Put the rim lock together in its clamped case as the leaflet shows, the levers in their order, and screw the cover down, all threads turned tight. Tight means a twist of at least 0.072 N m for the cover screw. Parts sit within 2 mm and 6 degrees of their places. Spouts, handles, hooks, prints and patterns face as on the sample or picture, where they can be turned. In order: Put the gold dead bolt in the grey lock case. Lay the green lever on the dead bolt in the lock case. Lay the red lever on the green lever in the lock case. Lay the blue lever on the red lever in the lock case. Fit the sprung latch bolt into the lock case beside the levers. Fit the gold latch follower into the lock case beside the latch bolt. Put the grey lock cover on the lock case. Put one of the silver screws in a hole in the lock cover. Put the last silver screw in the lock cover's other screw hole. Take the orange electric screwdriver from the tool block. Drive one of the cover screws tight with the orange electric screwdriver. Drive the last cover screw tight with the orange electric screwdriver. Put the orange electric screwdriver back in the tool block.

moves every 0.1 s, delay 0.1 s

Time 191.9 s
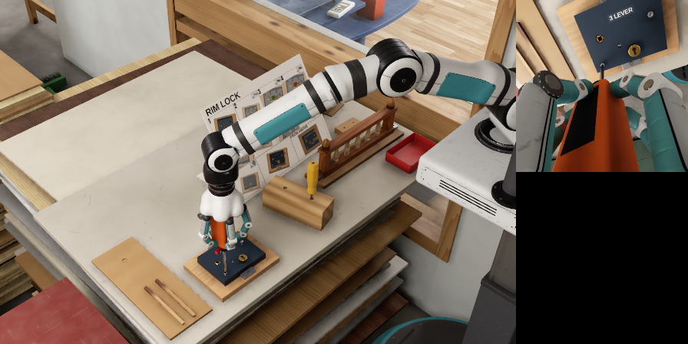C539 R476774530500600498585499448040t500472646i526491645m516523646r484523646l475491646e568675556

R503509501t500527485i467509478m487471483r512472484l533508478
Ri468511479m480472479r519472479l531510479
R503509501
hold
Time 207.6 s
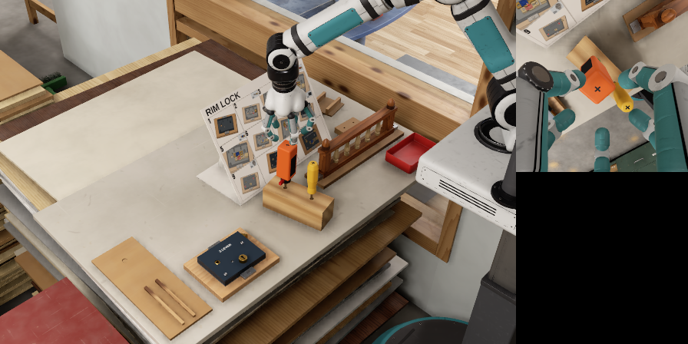C539 R516750602509599512576501435064t500460647i538488646m523532646r477533646l462488646e598636584

hold
R502499500
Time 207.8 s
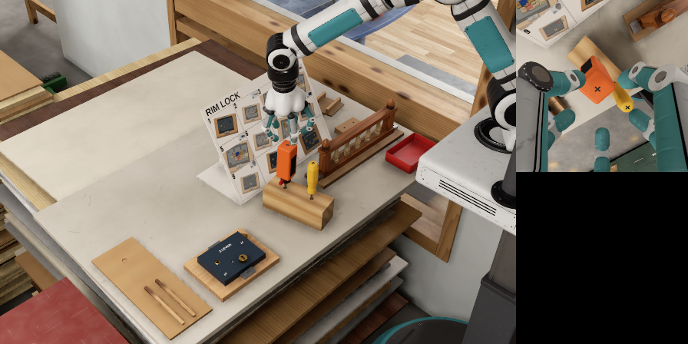C539 R516750602509599512576501435064t500460647i538488646m523532646r477533646l462488646e598636584

hold
hold
R502499500
done
